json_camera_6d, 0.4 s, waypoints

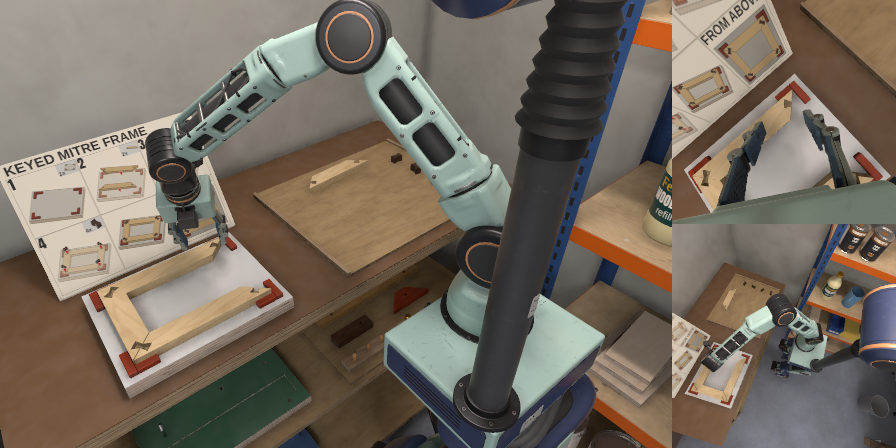R -281 29 1019, -5 49 87, 98 -14 13, 68. Base. Camera 732, -4 -80 -60
{"arm": {"position": [-0.281, 0.029, 1.019], "rotation": [-0.185, -0.860, 0.477, 0.982, -0.139, 0.130], "gripper": 0.068}, "base": [0.000, 0.000, 0.000]}

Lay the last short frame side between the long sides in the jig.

{"arm": {"position": [-0.197, -0.046, 1.118], "rotation": [0.112, -0.873, 0.474, 0.989, 0.054, -0.135], "gripper": 0.072}, "base": [0.000, 0.000, 0.000]}
